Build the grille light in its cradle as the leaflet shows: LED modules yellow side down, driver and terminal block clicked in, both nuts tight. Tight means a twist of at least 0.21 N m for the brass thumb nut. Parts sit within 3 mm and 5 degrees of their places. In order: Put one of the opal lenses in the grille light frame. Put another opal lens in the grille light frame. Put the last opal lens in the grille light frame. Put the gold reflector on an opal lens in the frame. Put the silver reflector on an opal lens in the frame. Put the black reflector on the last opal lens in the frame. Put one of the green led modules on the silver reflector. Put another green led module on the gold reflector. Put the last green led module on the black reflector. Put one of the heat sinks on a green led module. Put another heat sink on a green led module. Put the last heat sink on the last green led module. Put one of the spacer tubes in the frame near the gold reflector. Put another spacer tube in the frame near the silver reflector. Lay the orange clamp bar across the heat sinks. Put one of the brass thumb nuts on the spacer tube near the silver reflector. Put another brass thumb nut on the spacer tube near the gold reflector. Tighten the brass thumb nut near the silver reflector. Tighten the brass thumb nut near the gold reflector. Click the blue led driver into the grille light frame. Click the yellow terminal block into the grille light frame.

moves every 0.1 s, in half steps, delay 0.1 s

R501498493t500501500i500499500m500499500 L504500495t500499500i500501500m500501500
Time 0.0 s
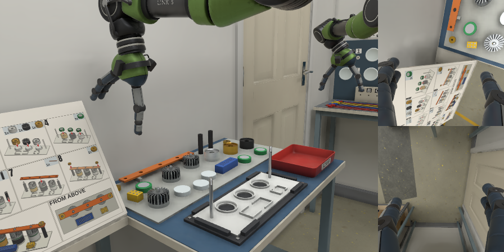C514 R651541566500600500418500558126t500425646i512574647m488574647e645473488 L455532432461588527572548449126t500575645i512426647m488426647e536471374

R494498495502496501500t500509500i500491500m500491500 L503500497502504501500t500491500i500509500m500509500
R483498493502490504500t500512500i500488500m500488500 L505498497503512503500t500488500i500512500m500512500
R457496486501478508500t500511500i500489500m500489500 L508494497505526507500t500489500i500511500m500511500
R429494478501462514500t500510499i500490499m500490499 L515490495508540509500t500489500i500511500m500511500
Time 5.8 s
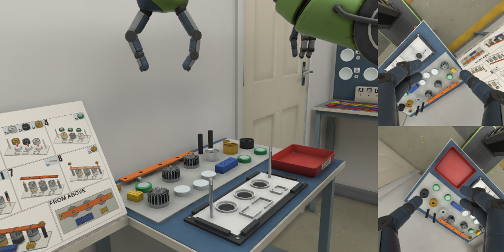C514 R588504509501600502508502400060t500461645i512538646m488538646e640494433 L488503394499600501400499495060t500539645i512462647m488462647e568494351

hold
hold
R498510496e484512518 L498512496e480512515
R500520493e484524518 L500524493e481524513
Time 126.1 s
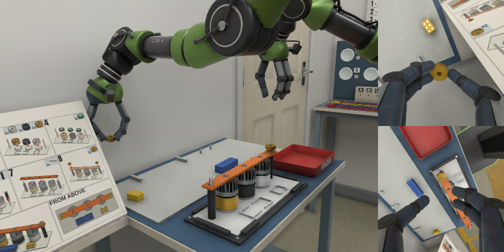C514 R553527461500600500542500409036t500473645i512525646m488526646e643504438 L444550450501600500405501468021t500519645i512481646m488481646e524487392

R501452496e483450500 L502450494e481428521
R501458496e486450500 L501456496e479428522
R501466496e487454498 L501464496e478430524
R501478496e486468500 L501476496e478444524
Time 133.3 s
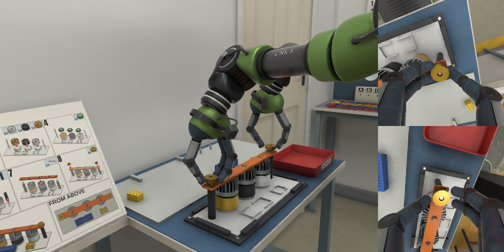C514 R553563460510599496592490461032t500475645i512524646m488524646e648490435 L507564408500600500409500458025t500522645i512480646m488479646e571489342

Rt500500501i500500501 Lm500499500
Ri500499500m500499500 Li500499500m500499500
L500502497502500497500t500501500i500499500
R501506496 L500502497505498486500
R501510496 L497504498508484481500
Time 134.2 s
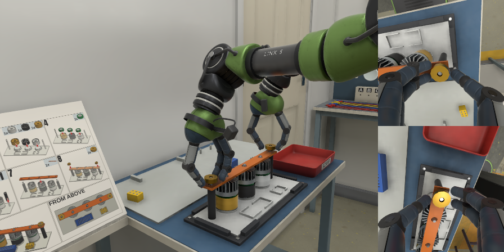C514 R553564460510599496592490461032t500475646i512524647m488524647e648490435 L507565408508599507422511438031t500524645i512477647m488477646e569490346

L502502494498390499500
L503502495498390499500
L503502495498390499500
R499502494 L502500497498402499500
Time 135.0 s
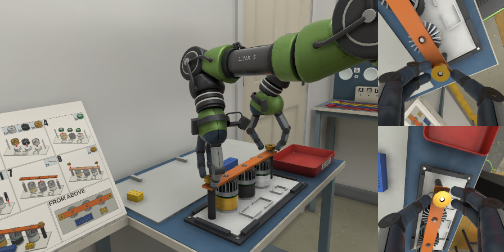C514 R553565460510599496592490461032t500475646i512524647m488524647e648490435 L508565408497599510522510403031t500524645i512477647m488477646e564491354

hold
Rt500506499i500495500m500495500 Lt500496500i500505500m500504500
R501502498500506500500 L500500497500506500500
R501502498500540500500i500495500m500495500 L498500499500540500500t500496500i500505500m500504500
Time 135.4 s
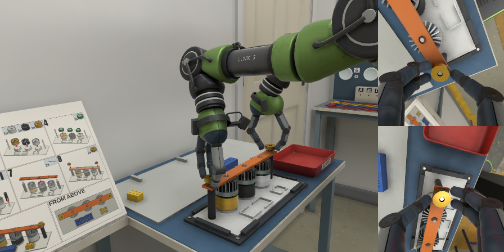C514 R553565460510599496592490461027t500477646i512522647m488522647e648490435 L508565408498599510523510403027t500523645i512479647m488478646e563491354

R504502498500578500500t500506498i500496499m500495499 L498502499500578500500t500497499i500503499
R502502497500610500500t500515494i500489496m500487495 L498502496500610500500t500484494i500512496m500511497
R502502497500624500500t500519492i500487495m500485494 L498502496500622500500t500474487i500520491m500519492
R501500498501630498500t500517493i500489496m500488495 L497500498500628500500i500519492
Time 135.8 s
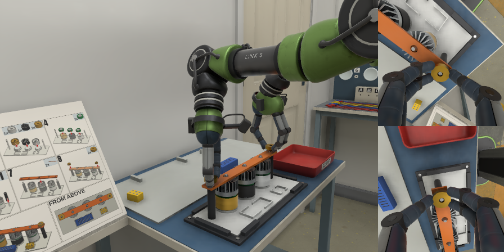C514 R553565460507599491563489423020t500481645i512517646m488518646e646490436 L507565408503599510476510404020t500519644i512482646m488482646e565490352

R502500497503630500500t500519492i500487495m500487495 L498500499502630501500t500475488i500520492m500520492
R502500497503632500500t500520492i500486495m500485495 L498500499502630501500
R502498497503632500500t500522490i500484494m500483493 L500498500502630501500
R502498494500632500500 L500498500502630501500t500476489
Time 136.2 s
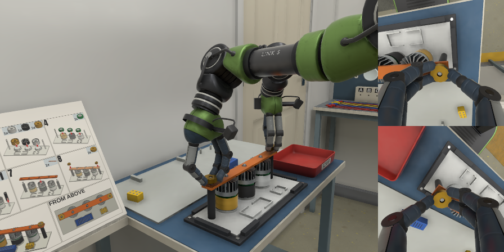C514 R553565461498599489489489401018t500482644i512517646m488518646e640490438 L507565408510599505414511450018t500518644i512483646m488483646e570490346

R502500494498630499500t500521491m500483494 L500500500502630501500
R502498494498628499500t500520491i500485494m500484494 L502500501502626501500t500477490m500519493
R502498494498624499500 L503500500503622502500
R501498496500596497500 L500498500503594502500t500478491i500518493m500518493
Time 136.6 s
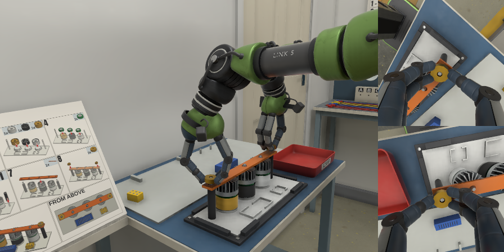C514 R554565461491599494422489438018t500482644i512517646m488518646e632490439 L507565409511599496404512525018t500518644i512483646m488483646e575489341

R501498496500554497500t500519492i500486495 L500498497504554501500
Rm500485494 Lt500479491i500517493m500517493
L500500497t500481492i500516494m500516494
Lt500482493i500515494m500515494
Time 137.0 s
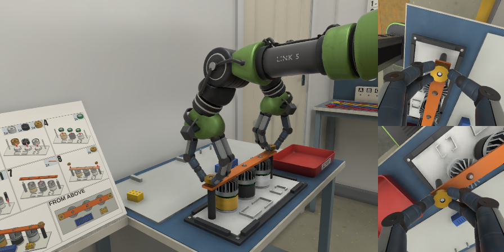C514 R554565460491600497406490467018t500482644i512518646m488518646e628490439 L507565409509599494417511555018t500518644i512483646m488482646e577488339

Rt500517493i500486495m500485495 Lt500484494i500514495m500514495
Rt500508497i500493498m500493498 L500500497500498500500t500492497i500507498m500507498
R498498496499496502500t500499500i500500501m500500501 L501500496500496500500t500500499i500500501m500500501
R498500496499470502500t500498500i500502500m500501500 L501500496500470500500t500501500i500499500m500499500
R500500497500434500500t500498500i500503500m500503500 L501500496500434500500t500502500i500498500m500498500
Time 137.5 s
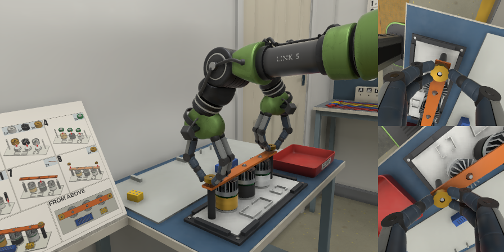C514 R554565460490599496407490465021t500480644i512519647m488519647e628490439 L507565409509599494416510554021t500520644i512482647m488481647e577488339

R500500497500400500500t500498499i500503499m500503499 L499502494500400500500t500502500i500497499m500497499
R500502497500382500500t500499500 L499502494500382500500
R498500499500374500500 L499502494499374502500t500501500
R498500499502370501500 L501502496499372502500i500499500
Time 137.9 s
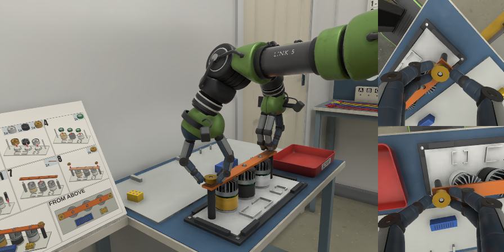C514 R553565461494599491442489419027t500477644i512521646m488522646e632490439 L507565408511599500401511498027t500523645i512479646m488479646e575489340

R497500498502370501500 L501500496499370502500
R500502497502370501500 L502502494500370500500t500501500i500498500m500499500
R498502496502370501500 L502500494498370499500t500501501
R499500494502370501500t500501499 L501502496498372499500t500501501i500498501
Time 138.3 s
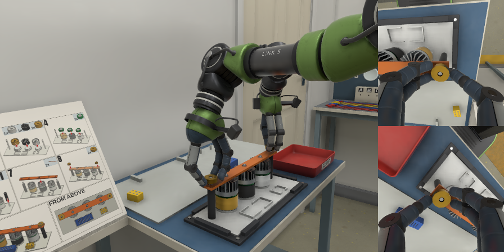C514 R553565461503599489518488402027t500478645i512522646m488522646e639490438 L507565408507599508432511428028t500523645i512478646m488478646e569490346

R499500494500374503500t500501500i500501500m500501500 L502502497498374499500t500501501m500499501
R499500494500378503500t500499500 L503502495498378499500t500501500
R498500496500392503500 L503500495500392497500m500499500
R498500496500430503500 L503500495500430497500
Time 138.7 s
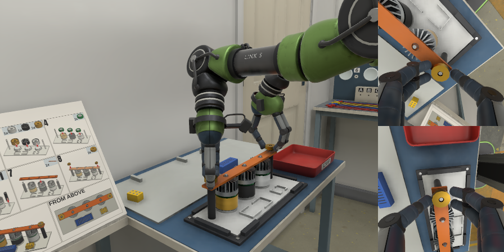C514 R553565460510599494581488442028t500477645i512522646m488523646e646490436 L507565408499599510501510401031t500524645i512476647m488476647e565490352

hold
Rt500499501i500501501
R501502496500498500500m500501501 L500502497500498500500
Rt500499501
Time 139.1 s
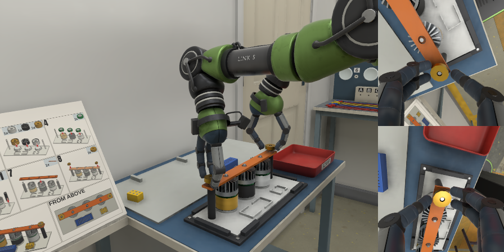C514 R553565460510599496592490461030t500476645i512523646m488523646e648490435 L508565408498599510523510403031t500525645i512476647m488476646e563491354

Rt500499500
Rt500505500i500495500m500495500 Lt500495500i500506500m500504500
Rm500494500
R502502497i500495500 Lm500504500
Rt500505499i500496499m500496499 Lt500499500i500502499m500501500
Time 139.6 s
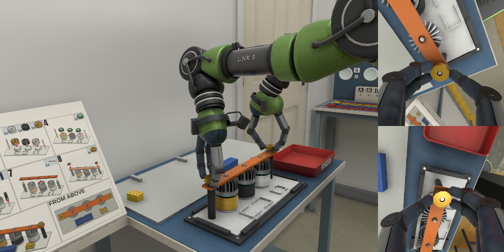C514 R553565460510599496592489462024t500480645i512520647m488520647e648490435 L508565408498599510523510403024t500521645i512480647m488479646e563491354

Rt500514494i500489496m500489496 Lt500491497i500508497m500507498
R501502496t500520491i500484494m500484494 Lt500488495i500510496m500508497
R501502496500512500500t500517492i500487495m500486494 L500502497500512500500m500508497
R502500497500548500500i500487495m500486495 L500502497500548500500t500488495i500511496m500509497
R502500497500586500500t500516494 L500502497502586501500t500486494i500513495m500511496
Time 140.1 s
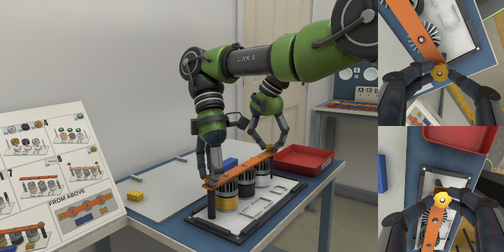C514 R553565461510599495590489457019t500482644i512518646m488518646e648490435 L507565408498600510519510402020t500519644i512482646m488481646e563491354

R502500497501614498500t500517493i500486495m500486495 L498500499502612501500t500485494i500514495
R502500497503626500500t500519492m500484494 L498500499500624500500t500484493i500515495m500512496
R502500497503630500500 L498500499500628500500t500481492i500517494m500514495
R502500497502630501500 L498500499500630500500t500478490i500518493m500516494
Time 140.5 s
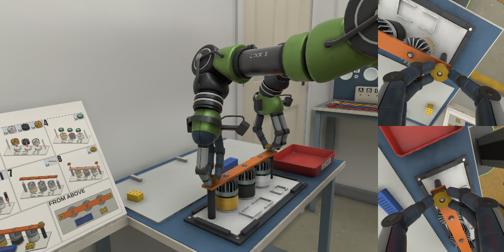C514 R553565461505599490543489411018t500482644i512517646m488517646e645490437 L507565408505599509454511412019t500518644i512482646m488482645e566490350

R502500497500632500500 L498500499502630501500t500476489i500520492m500517494
R503500495501632498500t500518493m500486495 L501500498502632501500
R502500494501632498500 L501500498502630501500t500477490i500519493m500516494
R502500494500630497500 L501500498502630501500
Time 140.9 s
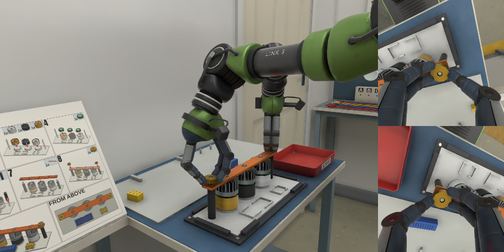C514 R554565461496599490466489407018t500482644i512517646m488517646e637491438 L507565408511599502405511471018t500518644i512483646m488483646e571490344

R502498494498626499500 L500500500502626501500t500479491i500518493m500515494
R500498493498620499500 L501500498504620501500t500480492i500517494m500514495
R502498494500588497500 L501500498504586501500t500481492i500516494m500513495
R501498496500548497500 L500500497503546502500t500482492
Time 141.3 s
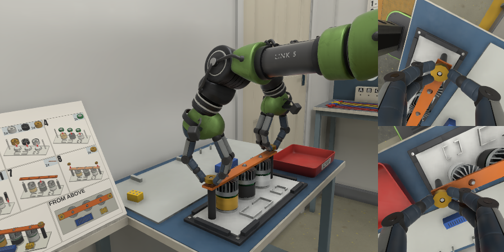C514 R554565460490599496411489455019t500482644i512517646m488518646e630490439 L507565409510599494411512544019t500518644i512483646m488482646e576488340

Lt500482493i500515494
Rt500516494i500487496 Lt500483493m500513495
hold
Rt500515494m500486495 L500500497500500500500
hold
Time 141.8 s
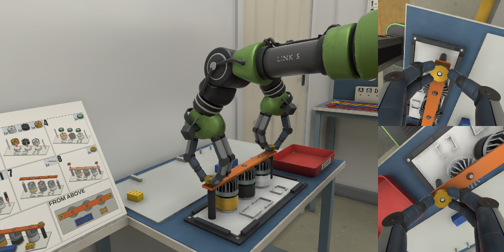C514 R554565460491600497406490467019t500482644i512518646m488518646e628490439 L507565409508599494417510555019t500518644i512483646m488482646e577488339

Ri500487495
hold
Rt500514494m500487495 Lt500484494m500512496
Rt500507498i500494498m500494498 L500500497501498498500t500492497i500507497m500506498
R499500494500496500500t500499500i500501500m500501500 L500500497501494498500t500501500i500500501m500499500
R498500496500470500500t500499500i500502500m500502500 L499500494501470498500t500502500i500499500m500498500
R500500497499434502500t500498500i500503500m500503500 L499500494501432498500t500503500i500498500m500498500
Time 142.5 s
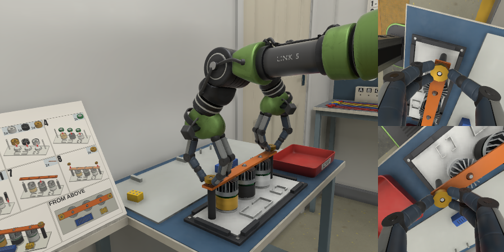C514 R554565460491599497406490467021t500481645i512518646m488519646e628490439 L507565409508599493417511555021t500519644i512482647m488481646e577488340

R498500499499400502500t500498500i500504500m500503500 L500502493501400498500i500497500m500498500
R498500499500382500500i500503500 L499502494502382501500i500497500
R498502499502374501500t500499499 L501502496499374502500t500501500
R498502499502372501500m500501500 L501502496499372502500
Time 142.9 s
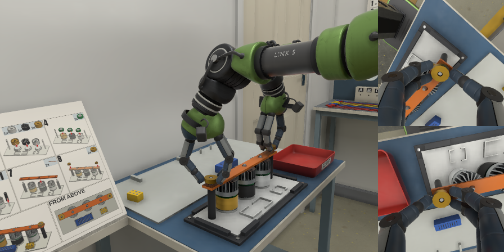C514 R553565461493599491435489425028t500477645i512522646m488522647e631490439 L507565408512599499401512507027t500522644i512479647m488479646e575489341

R500502497502370501500i500501500m500501500 L500500497499370502500
R500500497502370501500m500501500 L501502496499370502500i500498499m500499500
R499500494502370501500t500500501 L501502496500372500500t500501501i500498500
R499500494502370501500 L503502495498372499500t500502501m500499500
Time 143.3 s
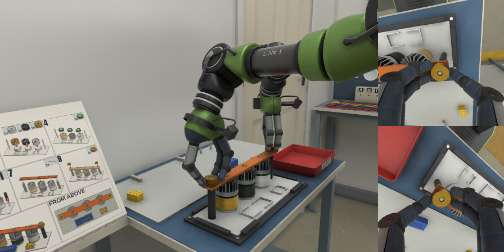C514 R553565461501599489508488401029t500477644i512523646m488523647e639490438 L507565408508599507425511435028t500523644i512478647m488478646e569490346

R499502494500372503500t500499501m500501500 L503502495498374499500m500499500
R498500496500376503500 L503500495498376499500
R498500496500394503500t500499500 L502500497500392497500
R498500496502432504500 L501500496500430497500
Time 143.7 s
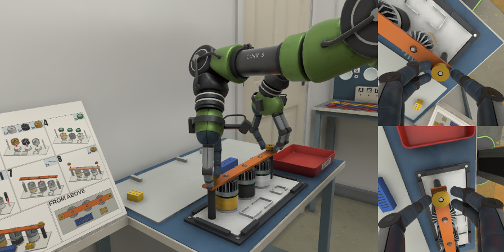C514 R553565460509599492576488436030t500476645i512523646m488524647e646490436 L507565408500599511492511401031t500524645i512476647m488477646e565490352

R500500497500468503500 L501502496
hold
hold
R501502496 L501502498500500500500
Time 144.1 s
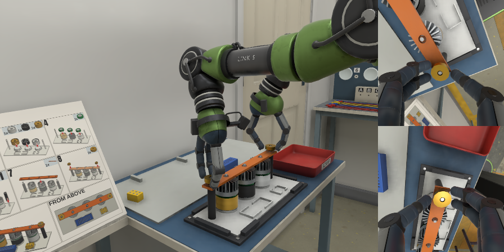C514 R553565461509599496592490461031t500476645i512523646m488524647e648490435 L508565408498599510523510403031t500524645i512476647m488477646e563491354

hold
hold
Rt500504500i500495500m500495500 Lt500495500i500506500m500504500
hold
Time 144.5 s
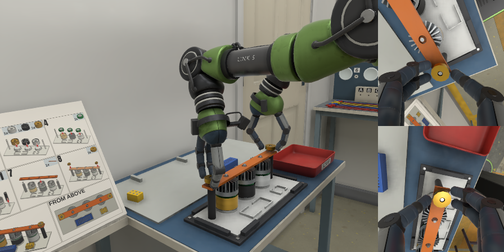C514 R553565461509599496592490461031t500476645i512523646m488524647e648490435 L508565408498600510523510403031t500524645i512476647m488477646e563491354

R501502496t500504500i500495500m500495500 Lm500504500
Rt500501500i500499500m500499500 Li500502499m500501500
R501502496t500510496i500492497m500492497 Lt500489496i500509497m500507498
Rt500520491i500485494m500484494 Lt500482492i500514494m500513495
R501502496500512500500t500524488i500481492m500481492 L500502497500512500500i500513495m500512496
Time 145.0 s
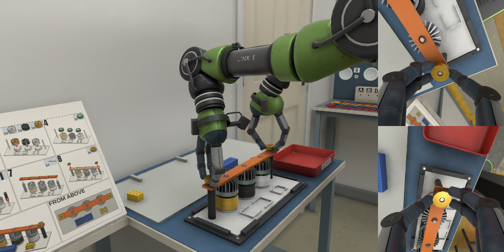C514 R553565460509599496592490461022t500480645i512519646m488520647e648490435 L508565408498600510523510403022t500520645i512481647m488481646e563491354

R502500497500548500500 L500502497502548501500i500514495m500512496
R502500497501586498500t500523489i500480492m500480492 L498500499502586501500t500484494
R502500497501612498500t500524488i500479491m500479491 L497500498500612500500t500483493i500514495m500512496
R502500497503624500500t500525488 L497500498500624500500t500481492i500516494m500514495
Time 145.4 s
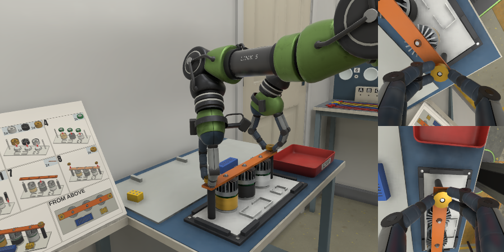C514 R553565461509599493580489440018t500482643i512517645m488518646e647490436 L507565408500599511499511401019t500518644i512482646m488482645e564491353

R502500497502630501500 L498500499500628500500t500479491i500518494m500515495
R502500497502632501500i500480492 L498500499502630501500
R503498495501632498500 L498500499502632501500i500517494
R503498495501632498500 L500500500502632501500t500480492i500516494m500514495
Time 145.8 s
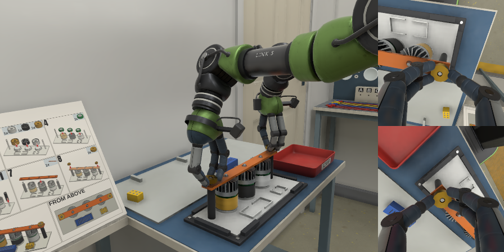C514 R553565461501599489516489402018t500482643i512517645m488517646e641490437 L507565408508599507431511429018t500518644i512483646m488483646e568490347

R502498494501632498500t500524489m500480492 L501500498502630501500t500482493i500515494m500513495
R502498494501632498500 L501500498502628501500t500483494i500514495m500512496
R502498494500628497500 L501500498502626501500t500484494i500513495m500511496
R502498494498622499500 L501500498503620502500m500510496
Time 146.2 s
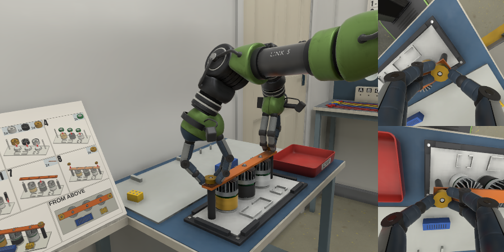C514 R554565461493599492440489421018t500482643i512517646m488517646e633491438 L507565409512599499401512500019t500519644i512483646m488483646e574489341

R502498494498588499500t500523489i500481492m500481492 L500500500503586502500t500485494i500512495
R501498496498548499500 L500500497503546502500
Rt500522490 L500500497t500487495i500511496m500509497
L500500497t500489497i500509497m500508498
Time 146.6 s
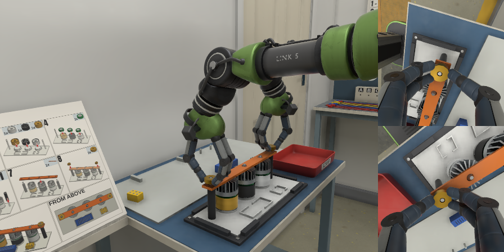C514 R554565460490599497407489466018t500482643i512517646m488517646e628490439 L507565409509599493416511553019t500518644i512482646m488482646e577488340

Lt500487496i500511496m500510497
Ri500482492 Lt500485494i500513495m500511496
hold
Lt500487495i500512496m500510496
R500496497 Lt500491497i500509497m500507497
Lt500493498i500508497m500506498
hold
Lt500492497m500507498
